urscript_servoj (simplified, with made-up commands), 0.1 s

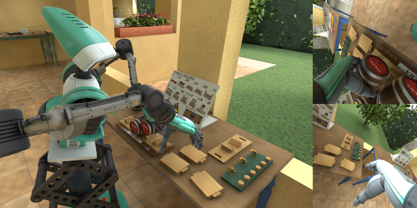R joints 73 137 -45 136 116 -57 9, 323 -403 306, 0 0 -100, 100 0 0, 96, tips 15 -12 123, 21 106 124, 4 106 125, -13 107 122, -28 104 102. L joints 127 25 -115 132 65 -61 31, 387 6 137, 38 42 -83, -31 90 31, 88, tips 16 3 125, 21 -99 125, 4 -99 125, -13 -96 122, -28 -96 107. Torso joints 205. Base. Camera 70 -865 712, 32 84 -44, 94 -34 2
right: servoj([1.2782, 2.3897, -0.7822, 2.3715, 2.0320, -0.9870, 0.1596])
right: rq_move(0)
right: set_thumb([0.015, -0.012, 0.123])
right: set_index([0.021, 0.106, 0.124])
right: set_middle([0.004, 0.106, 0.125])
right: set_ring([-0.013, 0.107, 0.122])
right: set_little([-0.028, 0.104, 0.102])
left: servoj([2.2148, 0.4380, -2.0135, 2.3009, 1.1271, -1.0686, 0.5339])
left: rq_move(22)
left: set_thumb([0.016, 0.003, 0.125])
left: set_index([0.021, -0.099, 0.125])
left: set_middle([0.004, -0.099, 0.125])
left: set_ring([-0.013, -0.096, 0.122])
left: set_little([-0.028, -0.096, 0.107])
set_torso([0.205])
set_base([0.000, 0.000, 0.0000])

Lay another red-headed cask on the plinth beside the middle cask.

right: servoj([1.2787, 2.3898, -0.7837, 2.3719, 2.0321, -0.9865, 0.1589])
left: servoj([2.1765, 0.4203, -2.0389, 2.2974, 1.0565, -1.0626, 0.5750])
left: rq_move(62)
left: set_thumb([0.015, -0.041, 0.123])
left: set_index([0.021, -0.072, 0.127])
left: set_middle([0.005, -0.086, 0.125])
left: set_ring([-0.013, -0.089, 0.122])
left: set_little([-0.028, -0.095, 0.107])
set_base([0.000, 0.000, -0.0002])
